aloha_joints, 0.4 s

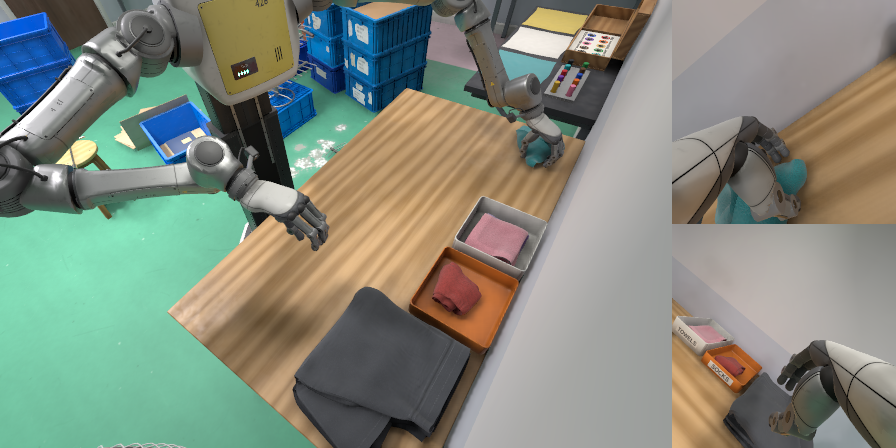R joints 44 75 -69 135 4 -46 80, 579 -198 1056, 36 15 -92, 84 37 39, 39, tips 14 23 134, 25 79 135, 7 78 135, -11 80 132. L joints 57 69 -110 64 27 -6 98, 679 618 822, 2 0 -100, -96 -27 -2, 55, tips 13 -15 134, 25 -86 135, 7 -86 135, -12 -87 131. Torso joints 803. Base. Camera 955 -396 1601, -51 36 -78, 64 76 -7
[0.989, 1.201, -1.920, 1.113, 0.477, -0.104, 1.716, 0.53, 0.013, -0.015, 0.134, 0.025, -0.086, 0.135, 0.007, -0.086, 0.135, -0.012, -0.087, 0.131, 0.771, 1.311, -1.205, 2.348, 0.068, -0.811, 1.402, 0.38, 0.014, 0.023, 0.134, 0.025, 0.079, 0.135, 0.007, 0.078, 0.135, -0.011, 0.080, 0.132, 0.803, 0.000, 0.000, 0.000]

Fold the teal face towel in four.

[0.987, 1.201, -1.918, 1.113, 0.475, -0.105, 1.716, 0.30, 0.014, -0.035, 0.131, 0.024, -0.076, 0.134, 0.007, -0.080, 0.134, -0.012, -0.079, 0.131, 0.771, 1.310, -1.205, 2.348, 0.068, -0.811, 1.402, 0.38, 0.014, 0.023, 0.134, 0.025, 0.078, 0.135, 0.007, 0.079, 0.135, -0.011, 0.080, 0.132, 0.803, 0.000, 0.000, 0.000]
